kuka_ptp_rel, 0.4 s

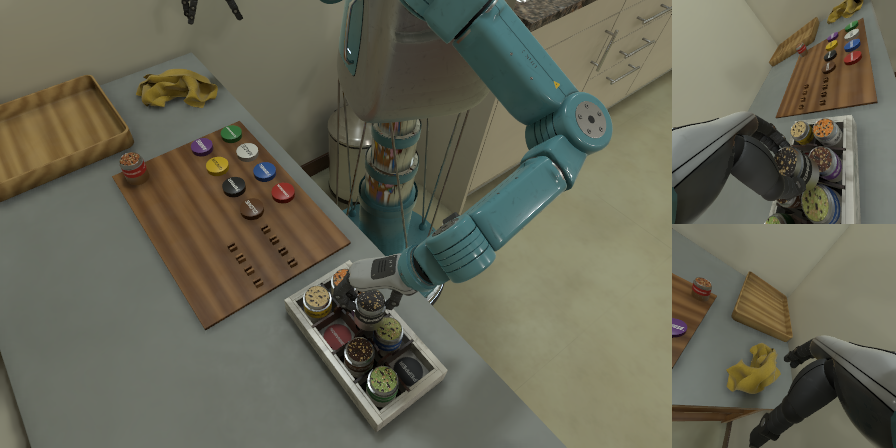R joints 16 21 -12 130 14 -100 22, 429 -228 209, 0 0 -100, 100 0 0, 96, tips 15 -12 123, 21 106 124, 4 106 125. L joints -51 31 60 105 90 -67 -57, 163 555 136, 1 -1 -100, -96 27 -1, 44, tips 15 -16 124, 21 -75 125, 4 -75 125. Torso joints 402. Base. Camera 266 938 841, -7 -61 -79, -99 12 0

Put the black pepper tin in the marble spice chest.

R: PTP_REL {A1 0.06, A2 0.01, A3 0.05, A4 0.00, A5 0.06, A6 -0.06, A7 -0.02}
L: PTP_REL {A1 2.02, A2 2.22, A3 7.22, A4 -17.03, A5 4.78, A6 -8.88, A7 -14.65}
L: GRIP(29.3)
